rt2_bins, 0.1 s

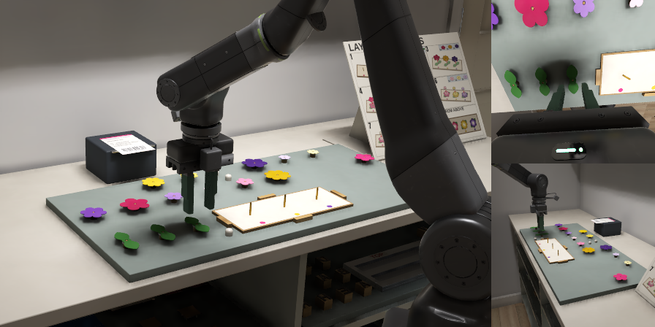R 521 -185 70, -1 0 -100, -62 -78 1, 33. Base. Camera 119 992 597, 25 -91 -34, -96 -28 5

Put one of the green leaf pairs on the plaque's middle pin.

0 128 128 126 128 128 128 179 128 128 128
